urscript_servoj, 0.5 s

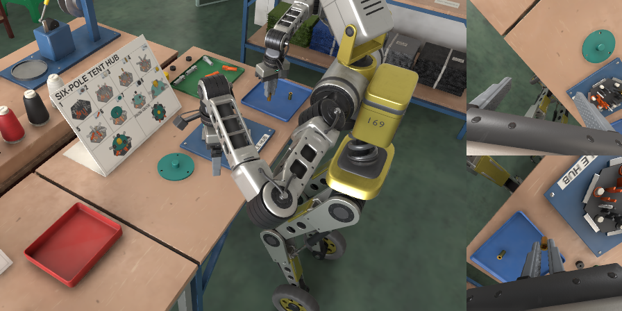R joints 94 36 -97 127 -90 85 -59, 320 -96 121, 0 -1 -100, 51 86 -1, 13. L joints 125 95 -98 129 -75 112 -106, 271 377 240, 0 0 -100, 60 -80 0, 110. Torso joints 387. Base. Camera -110 1018 997, 32 -63 -71, -87 -48 4
servoj([1.6401, 0.6298, -1.6863, 2.2089, -1.5686, 1.4834, -1.0291]) # right
rq_move(225) # right
servoj([2.1730, 1.6545, -1.7136, 2.2432, -1.3102, 1.9557, -1.8516]) # left
rq_move(0) # left
set_torso([0.387])
set_base([0.000, 0.000, 0.0000])

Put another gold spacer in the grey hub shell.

servoj([1.6082, 0.2470, -1.6630, 1.8357, -1.5580, 1.4821, -1.0182]) # right
rq_move(255) # right
servoj([2.1696, 1.6582, -1.7174, 2.2465, -1.3155, 1.9496, -1.8533]) # left
set_torso([0.390])
set_base([0.000, 0.000, 0.0001])
